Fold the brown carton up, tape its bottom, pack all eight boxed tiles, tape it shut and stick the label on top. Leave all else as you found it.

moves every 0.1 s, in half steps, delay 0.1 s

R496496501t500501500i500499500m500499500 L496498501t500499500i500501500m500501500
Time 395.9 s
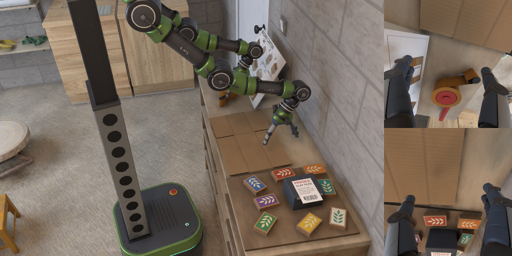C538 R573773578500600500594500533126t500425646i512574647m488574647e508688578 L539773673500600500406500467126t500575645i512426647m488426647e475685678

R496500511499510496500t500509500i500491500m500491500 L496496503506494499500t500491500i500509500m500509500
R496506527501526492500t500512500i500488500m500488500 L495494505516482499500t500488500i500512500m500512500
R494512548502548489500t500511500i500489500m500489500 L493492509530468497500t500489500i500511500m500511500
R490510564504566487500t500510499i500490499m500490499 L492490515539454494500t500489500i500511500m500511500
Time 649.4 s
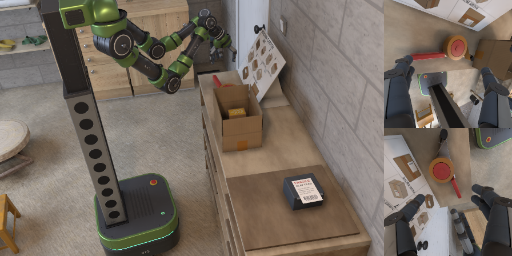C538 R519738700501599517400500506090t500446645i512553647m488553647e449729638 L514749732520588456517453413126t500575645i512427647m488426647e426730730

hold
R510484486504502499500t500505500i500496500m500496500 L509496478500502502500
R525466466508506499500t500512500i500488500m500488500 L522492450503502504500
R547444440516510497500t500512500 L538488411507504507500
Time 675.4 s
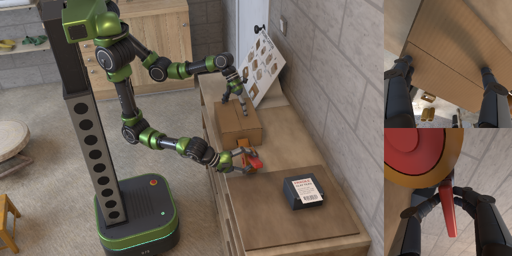C538 R539767540599502510497410543016t500482645i512515645m488516646e413762593 L528768636501600500560499420126t500575646i512426646m488426647e439734679

R497500519500502502500 Li500503502
R497498517
R496500515 Lm500502501
Lm500502502
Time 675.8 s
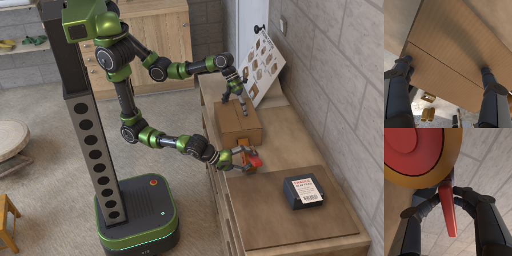C538 R539768543600503508499410544016t500482645i512515645m488516646e412762594 L528768635501600500560500420126t500575646i512426647m488426646e439734679

hold
Li500504501m500503502
Ri500487495m500482493
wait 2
R497506507511500502500
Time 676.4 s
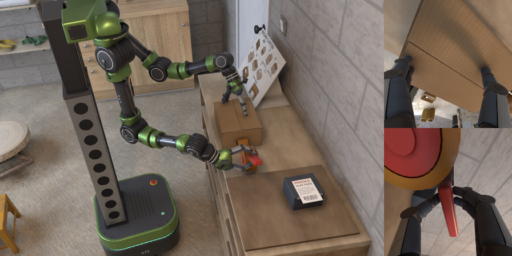C538 R538767543600503508499410544016t500482645i512515645m488516646e411762594 L528768635501600500560500420126t500575646i512426647m488426647e439734679

R499508504519500503500
R498510502525502506500
R498510500527502506500 Lm500503501
R498514500529500505500
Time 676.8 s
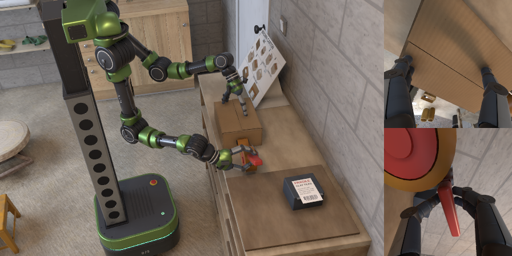C538 R539768543600503507500408538016t500482645i512515645m488517646e412762593 L528768636500600500560500420126t500575646i512426647m488426647e439734679

R498514500529500505500
R498516502531500505500i500488496m500480492
R498518502531500505500
R498520502529498505500
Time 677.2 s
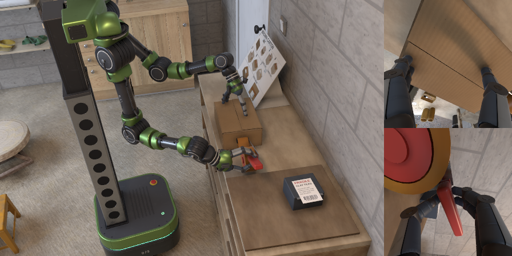C538 R539769542600503507502403524016t500482645i512514645m488518646e414762592 L528768636500600500560500420126t500575646i512426647m488426647e439734679

R498516502527498506500
R498494500513496504500m500478491
R500464498496496501500
R498430502475496496500
